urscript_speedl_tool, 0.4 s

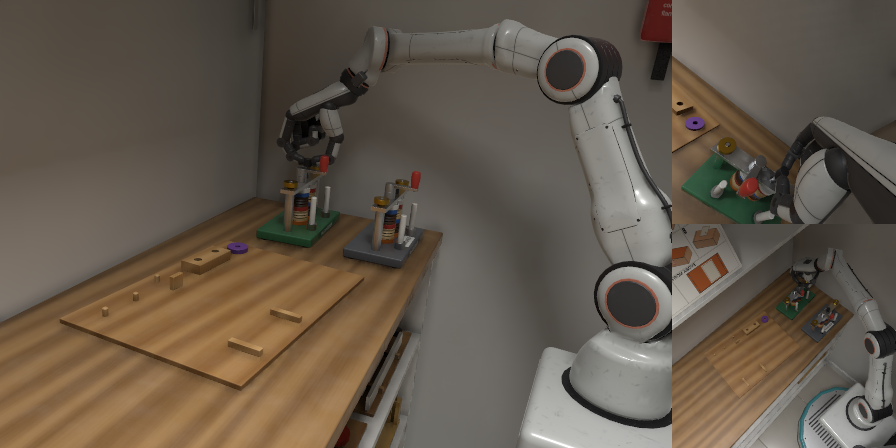R -36 278 1234, 1 100 0, -96 1 28, 3, tips 24 49 154, 26 82 156, 9 64 89, -14 60 80, -31 59 73. Base. Camera 1276, 3 31 95, 100 -9 0

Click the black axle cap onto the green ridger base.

speedl(in_tool([0.003, -0.001, 0.000, 0.00, 0.00, 0.00]), a=5)
rq_move(255)
set_thumb([0.000, 0.000, 0.000])
set_index([0.000, 0.000, 0.000])
set_middle([0.000, 0.000, 0.000])
set_ring([0.000, 0.000, 0.000])
set_little([0.000, 0.000, 0.000])
set_base([0.000, 0.000, 0.000])
